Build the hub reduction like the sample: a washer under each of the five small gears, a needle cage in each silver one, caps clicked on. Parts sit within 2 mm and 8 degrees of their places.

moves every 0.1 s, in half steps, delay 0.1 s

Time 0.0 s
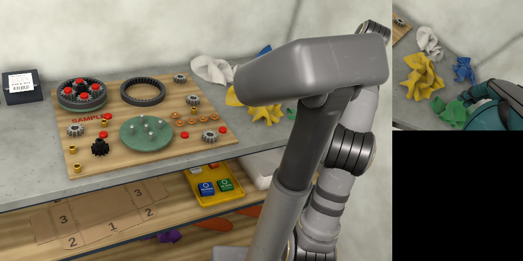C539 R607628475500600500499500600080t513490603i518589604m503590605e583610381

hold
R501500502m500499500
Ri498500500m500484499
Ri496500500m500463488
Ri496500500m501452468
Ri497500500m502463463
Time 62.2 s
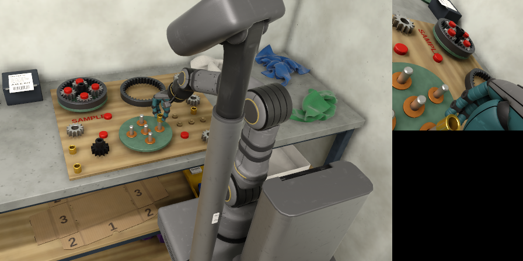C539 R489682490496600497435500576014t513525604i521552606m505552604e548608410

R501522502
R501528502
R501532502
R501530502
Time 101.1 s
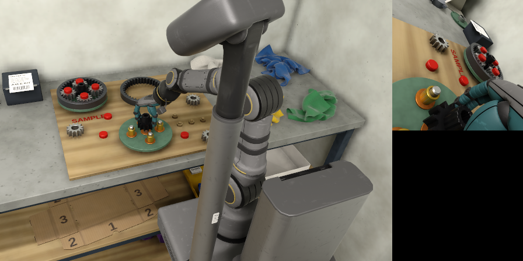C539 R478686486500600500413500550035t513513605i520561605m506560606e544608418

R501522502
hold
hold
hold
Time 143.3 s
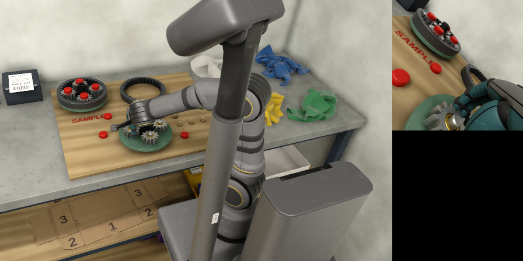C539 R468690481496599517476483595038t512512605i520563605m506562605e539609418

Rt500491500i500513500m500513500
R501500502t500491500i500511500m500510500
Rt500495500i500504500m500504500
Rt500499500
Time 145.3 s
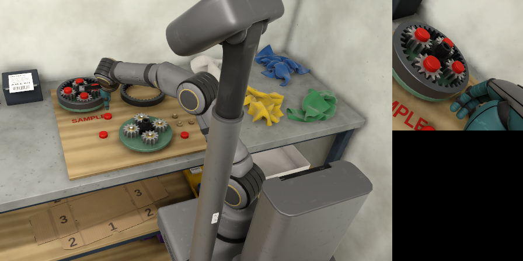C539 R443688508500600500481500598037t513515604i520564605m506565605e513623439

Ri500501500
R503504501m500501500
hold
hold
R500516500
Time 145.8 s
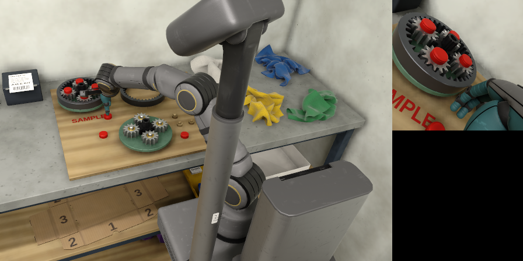C539 R443690508500600500481500598039t513513604i520565605m506566605e513624440

R499532498
R499540498
R502534499
R503520501
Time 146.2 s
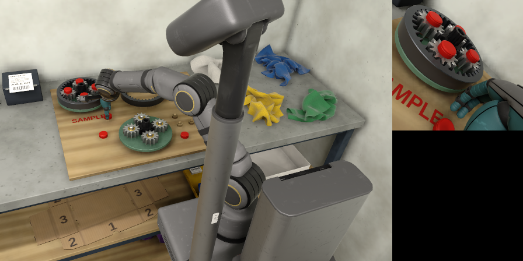C539 R442696508500600500481500598039t513513604i520565605m506566605e512625440

hold
hold
Rt500503500i500498500m500498500
Rt500505500i500495500m500496500
Rm500496500
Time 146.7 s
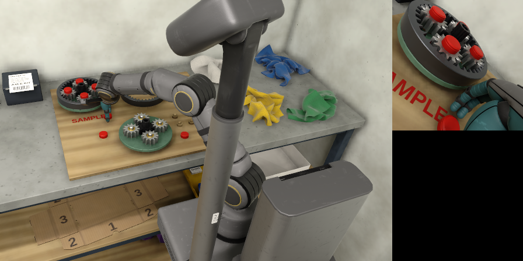C539 R442697508500600500481500598036t513515604i520564605m506564605e511625440

Rt500504500i500496500m500496500
Rt500504500i500496500m500496500
Rt500504500i500496500m500496500
Rt500504500i500496500m500496500
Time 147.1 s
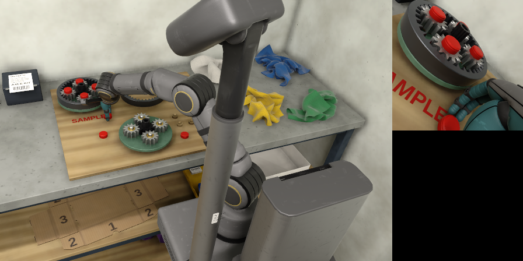C539 R442697508500600500481500598026t513520604i520558605m506559605e511625440

Rt500504500i500496500m500496500
Rt500499500i500498500m500496500
Rt500505499m500499500
Rt501511497i499497499m500497498
Rt501517496i499495499m499495498
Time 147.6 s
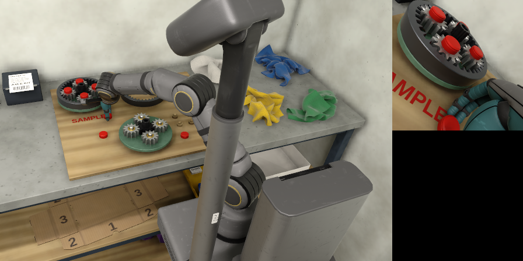C539 R442697508500600500481500598023t513521604i520556605m506557605e511625440

Rt501515496
Ri499493498m500493498
Ri499492498m500492497
hold
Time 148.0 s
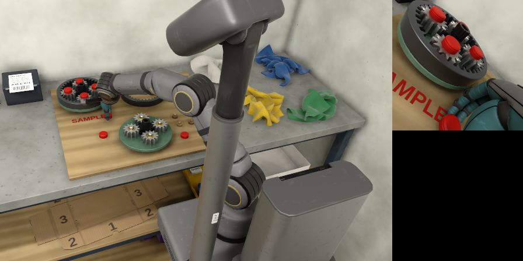C539 R442697508500600500481500598021t513523604i520556605m505557605e511625440

hold
R501482502500498500500
R503460501500492500500
R509430492500482500500
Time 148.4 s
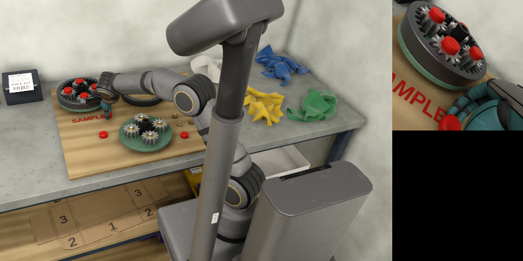C539 R442695508500600500480500598021t513523604i520556605m505557605e512625440

R523412480500474500500
R540412459500468500500
R558426439500466500500
R571452423500464500500
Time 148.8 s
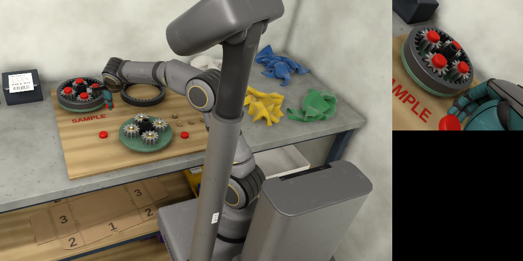C539 R448681502500600500463500593021t513523604i520556605m505557605e523616435

R580476415500462500500
R580492415500464500500
R574502421497466499500
R560508438497470499500
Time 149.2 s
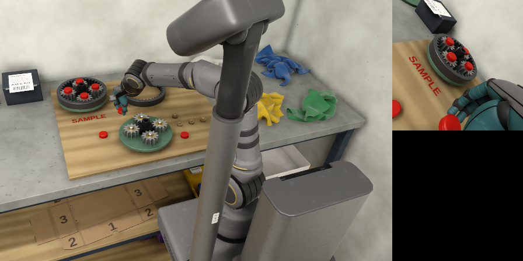C539 R461678487500600501444499583021t513523604i520556605m505557605e538609421

R543512456497476499500
R525510476499486498500
hold
hold
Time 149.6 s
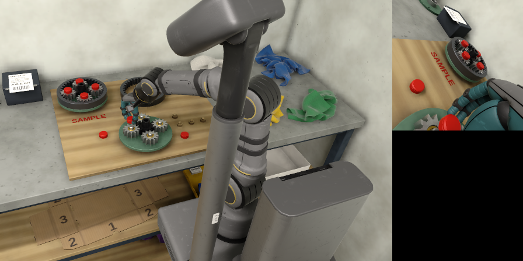C539 R467679481500600500435500576021t513523604i520556605m505557605e543608415

hold
hold
R502512499
R502522496t500514496
R502526496
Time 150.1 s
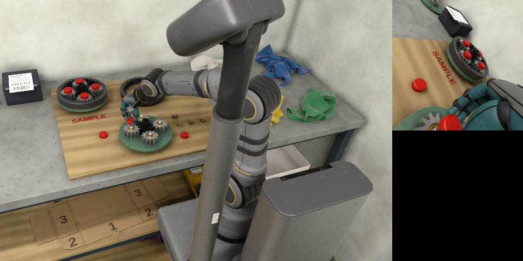C539 R467681481500600500435500576021t513523604i520556605m505557605e543608415

R502522499
R500516500
R500514500
hold
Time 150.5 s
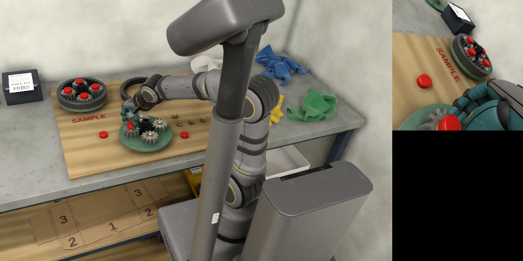C539 R467685480501600500435500576021t513523604i520556605m505557605e542608416

R501504502
hold
hold
Rt500507498i500497499m500496499
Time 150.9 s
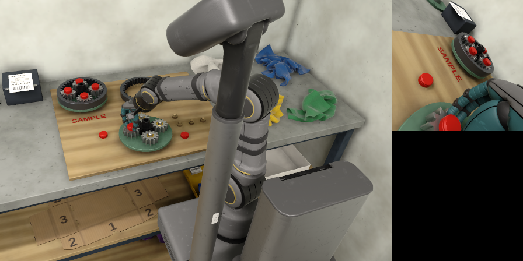C539 R467685480501600500435500576021t513523604i520556605m505557605e542608416

Rt499500500i500499500m500499500
Rt500499500i500501500m500501500
Rt500499500i500502500m500502500
Rt500499500i500503500m500503500
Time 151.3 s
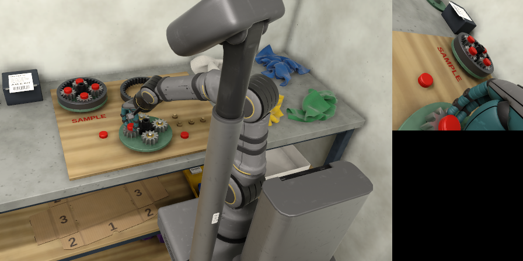C539 R467685480500600500435500576026t512520604i520558605m505559605e542608416

Rt500499500
hold
Rt500498500i500501500m500499500
R501492502i500501500m500499500
R501480504m501500500
R502476506t501506500i500494500m500495500
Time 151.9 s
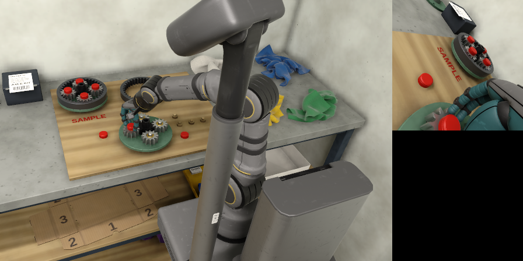C539 R467684480500600500435500576028t512519604i520560605m505560605e542608416

Rt501511500i500489500m500490500
Rt501504500i500499500m500499500
Rt501508498i499497499m500496499
R501498502t500502500i500496500m500496500
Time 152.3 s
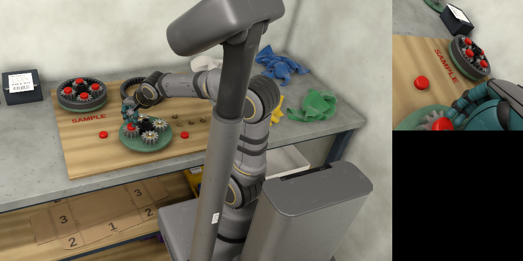C539 R467682481500600500435500576016t513526604i520554605m506555605e543608416

Rt500502500i500497500m500498500
Rt500506498i500496499m500497499
Rt499501500i500498500m500498500
Rt500503499i500497499m500497499
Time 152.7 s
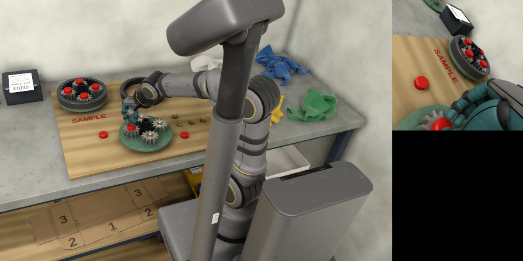C539 R467682481500600500435500576006t513531603i520550605m506551604e543608416

Rt499497502i500500501m500499501
Rt500500501i500499500m500499500
Rt501506498i499497499m500497499
R501504502t500501500i500501500m500499500
R501510502t500499500i500501500m500501500
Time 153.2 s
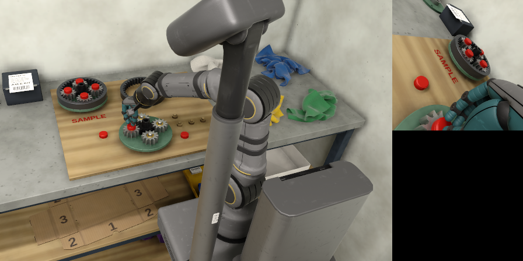C539 R467682481500600500435500576002t513533603i520547604m506548604e543608416

R501514502
R501516502m500501501
R501520502t500497501
R501524502t500498501i500502501
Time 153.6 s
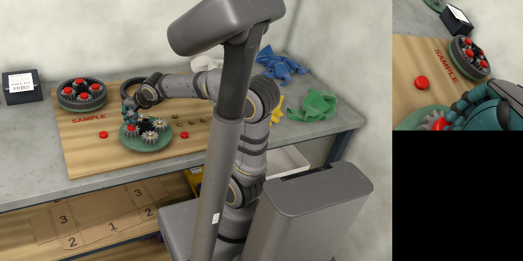C539 R467683481500600501435499576004t513531604i520548604m506549605e542608416

R501526502t500503499i500500501m500499499
R503528501t500507498i500498500m500498499
R503528501
Rt500506499
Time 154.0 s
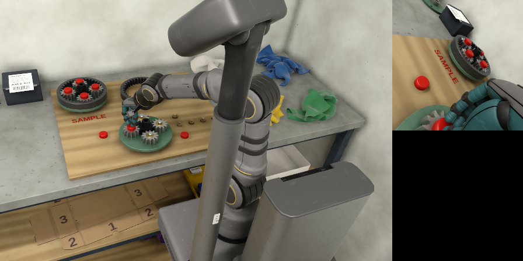C539 R467683481499600501435499576003t513531604i519547605m505547604e542608416

R501524502i500499500
R501516502t500505499
R501508502t500504499m500500501
R501500502t500502500i500501500m500501501
R503496501t500501500m500502501
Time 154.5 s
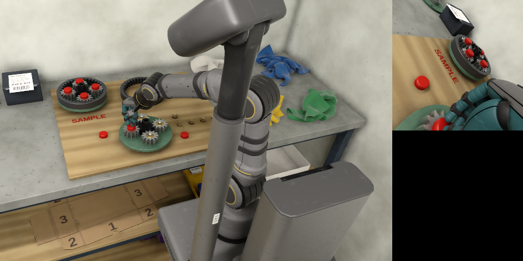C539 R467683481500600500435500576002t513532604i520547605m505547604e542608416

Rt500494501i501506501m500507501
R501496502t500487501i501512501m500512501
Rt500486500i500512500m500512500
Ri500509500
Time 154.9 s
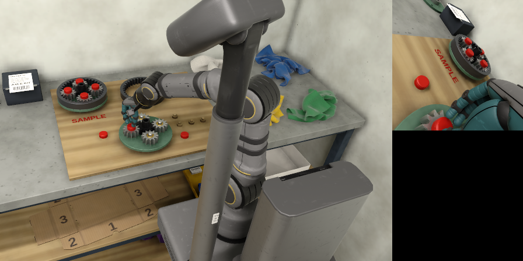C539 R467682481501600500435500576022t513523605i520557606m506557605e542608416

Rm500504500
hold
hold
R501504502
R501512502
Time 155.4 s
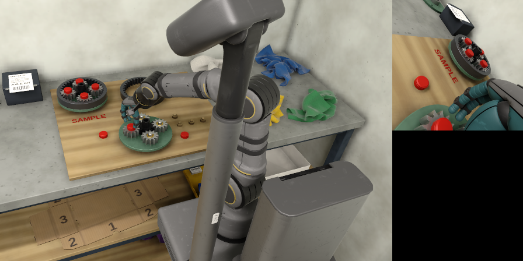C539 R467682481501600500435500576030t513518604i520561606m506561605e542608416

R499518503
R499518503
hold
R501506502
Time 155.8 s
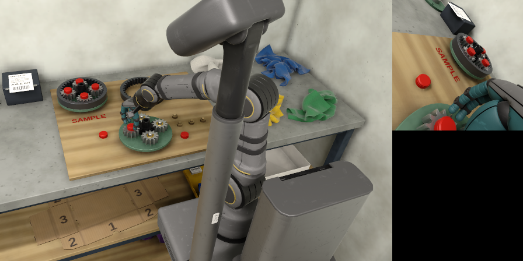C539 R466685481500600500435500576031t513518604i520561606m506561605e542608417

hold
hold
hold
Rt500502501i500496500m500497500
Rt500505501i500494500m500495500
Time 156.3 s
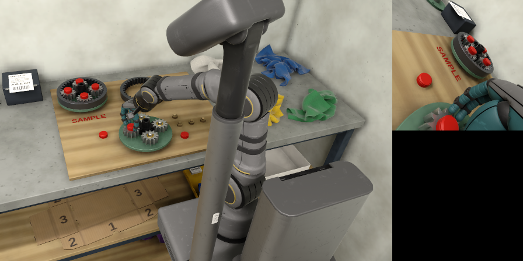C539 R466685481501600500435500576031t513517604i520561606m506561605e542608417

Rt500505500i500494500m500495500
Rt500503499i500499499m500500499
hold
hold
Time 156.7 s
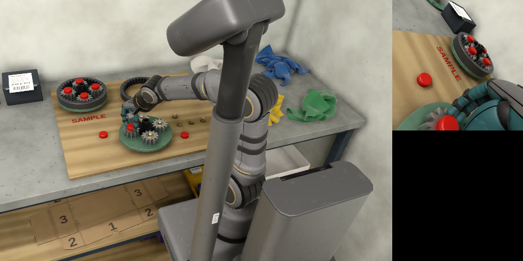C539 R467685481501600500435500576025t513519605i520556605m506557605e542608417

hold
R500496500
R500494500
R501490502
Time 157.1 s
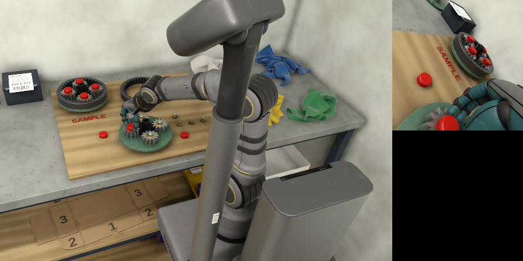C539 R467685481500600500435500576026t513519604i520557605m506559604e542608417

R501488502
R501486502
R501484502
R501480502
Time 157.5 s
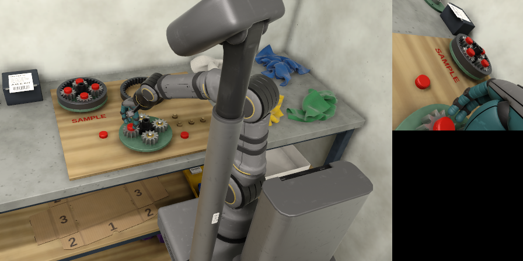C539 R467683481501600500435500576024t513521604i520557605m506559604e542608416

R501478502t500501501i500500501m500499501
R501484502t500503501i500497501m500497501
R501492502m500496501
Rt500503500i500498500m500498500
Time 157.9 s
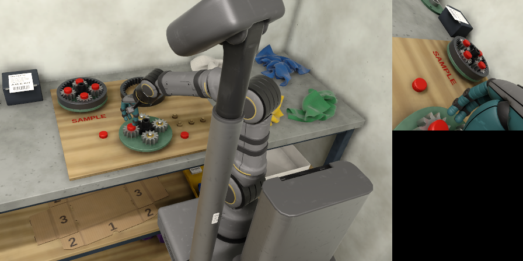C539 R467680481500600500435500576022t513522605i520556606m506557605e543608415

Rm500498500
hold
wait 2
R482500502500496500500t499497500i500503500m500503500
R460500505500490500500t499491500i500508500m500509500
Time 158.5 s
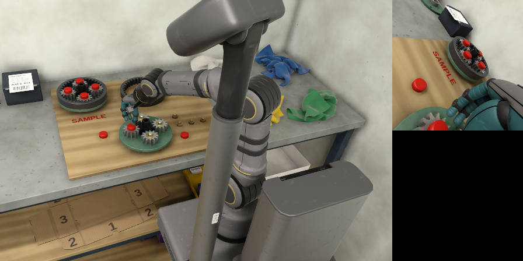C539 R466680481501600500435500576018t513524605i520555606m506555605e543608416

R428506508500486500500t500489500i500510500m500511500
R409514511500484500500
R403528510500484500500
R411540507499484503500t500498500
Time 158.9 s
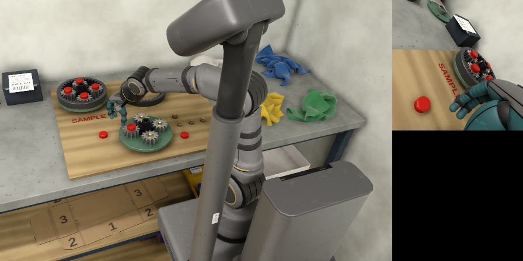C539 R452682482501600500428501570039t513514605i520565606m506565605e534610425

R437548506499486503500
R463546503499488503500
R487532502501492502500
hold
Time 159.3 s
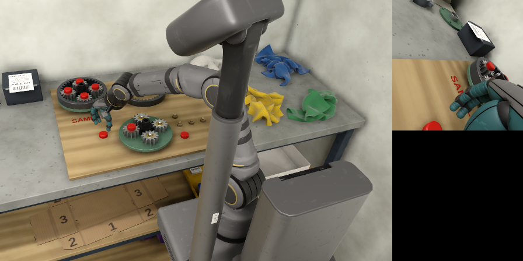C539 R443690483500600500423500564040t513513605i520565606m506566605e528613431

R501504502
hold
hold
R501516502
R500530500
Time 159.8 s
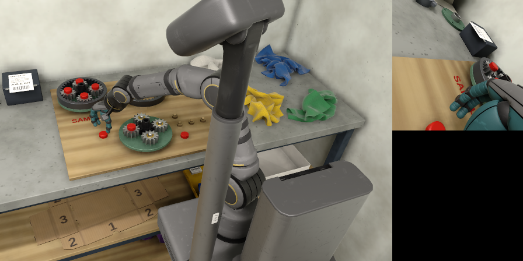C539 R443691483500600500423500564040t513513605i520565606m506566605e527614431

R500538500
R502534499
R503522501
hold
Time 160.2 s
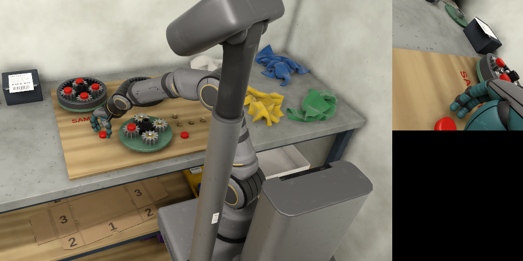C539 R443697483500600500423500564040t513513605i520565606m506566605e525615433

hold
Rt500504500i500497500m500497500
Rt500506500i500494500m500495500
Rm500495500
Rt500505500i500494500m500495500
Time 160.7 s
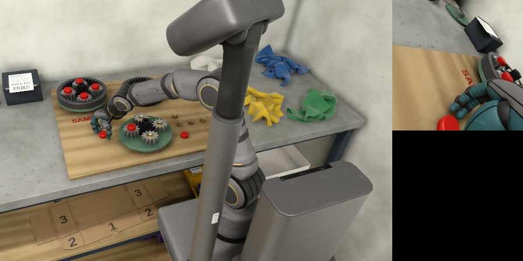C539 R443697483500600500423500564035t513515605i520563606m506563605e525615433

Rt500505500i500494500m500495500
Rt500505500i500494500m500495500
Rt500505500i500494500m500495500
Rt500500499i500499500m500494500
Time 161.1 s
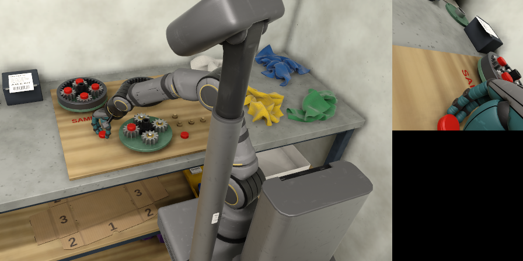C539 R443697483500600500423500564024t513520605i521556606m506557606e525615433

Rt500507498i499496499m500498499
Rt501513497i499494498m500496498
Rt501516496i499493498
Rt501512497i499494498
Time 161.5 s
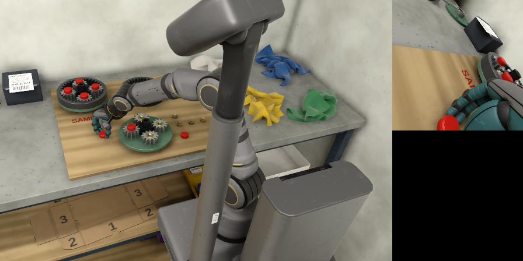C539 R443697483500600500423500564022t513521605i521555606m506556605e525615433

Rt501512497
Rm499495498
hold
Ri499493498
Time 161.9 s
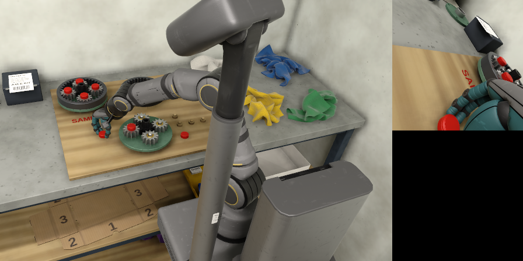C539 R443697483500600500423500564021t513522604i521555606m505556605e525615433

R501496502t501513497
R501480502500498500500m500495498
R506458501500496500500
R518428498500494500500m500494498
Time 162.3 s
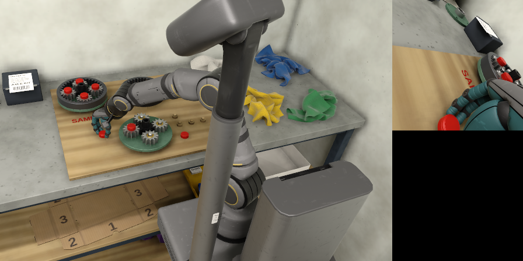C539 R443696483500600500423500563021t513522604i521555606m505556605e526614432

R537410494500492500500t501514497i498492498
R568412486500490500500t502514496
R593430481499488498500
R614456476499486498500t502515496
